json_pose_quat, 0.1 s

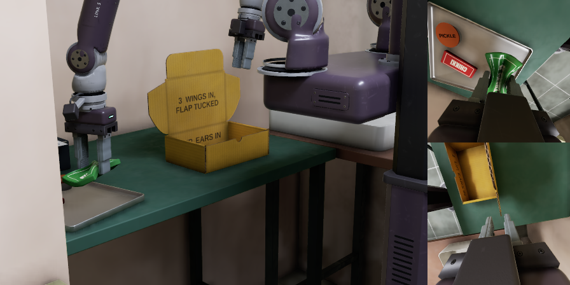R 520 -171 227, 1 24 -97, 100 -3 0, 26. L 390 421 87, 0 1 -100, -92 -38 0, 41. Base. Camera -617 1068 443, 69 -68 -26, -71 -71 -1
{"right": {"position": [0.520, -0.171, 0.227], "rotation": [0.084, -0.711, -0.692, -0.086], "gripper": 0.026}, "left": {"position": [0.390, 0.421, 0.087], "rotation": [0.003, -0.831, 0.556, 0.002], "gripper": 0.041}, "base": [0.000, 0.000, 0.000]}

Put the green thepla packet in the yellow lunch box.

{"right": {"position": [0.519, -0.171, 0.227]}, "left": {"position": [0.397, 0.374, 0.109], "rotation": [0.002, -0.819, 0.573, 0.002], "gripper": 0.040}}
